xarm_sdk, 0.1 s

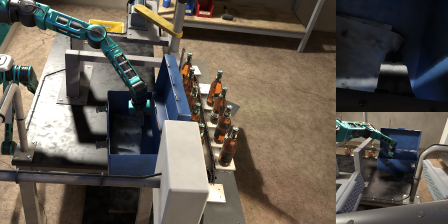R 350 -58 407, -8 99 -7, 96 9 26, 94. L 285 738 25, -12 14 -98, 0 99 14, 2. Camera 1567 627 1177, -76 13 -64, 6 99 14
right.set_servo_cartesian([350.0, -57.5, 407.4, 104.9, -74.3, 170.1])
right.set_gripper_position(850)
left.set_servo_cartesian([285.2, 738.1, 25.2, 171.6, -7.0, -179.0])
left.set_gripper_position(15)

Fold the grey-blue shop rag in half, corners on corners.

right.set_servo_cartesian([350.0, -57.7, 407.3, 104.9, -74.4, 170.1])
left.set_servo_cartesian([285.0, 733.0, 46.2, 171.4, -7.7, -179.0])
left.set_gripper_position(4)
